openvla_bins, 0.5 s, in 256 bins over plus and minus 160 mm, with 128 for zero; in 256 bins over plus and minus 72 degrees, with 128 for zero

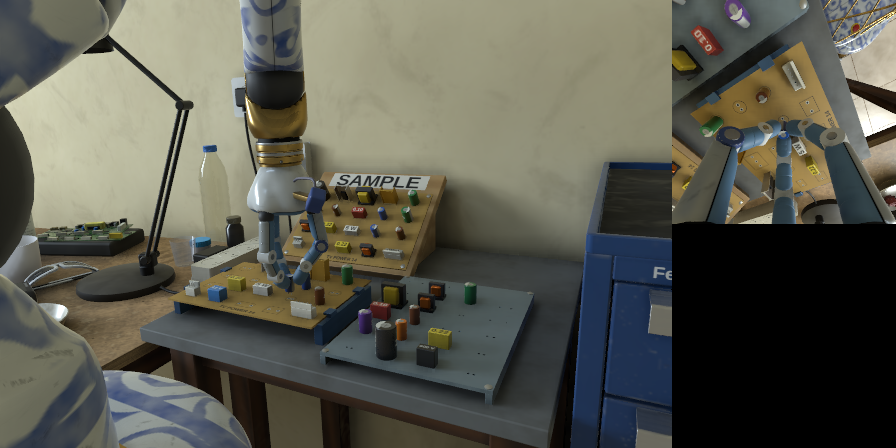R -63 68 675, 4 97 24, -100 5 -1, 8, tips 0 -13 146, 10 6 146, -11 6 146. Base. Camera 277, -5 -97 -24

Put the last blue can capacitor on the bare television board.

128 134 129 128 129 128 0 128 128 128 128 128 128 128 128 128 128 128 128
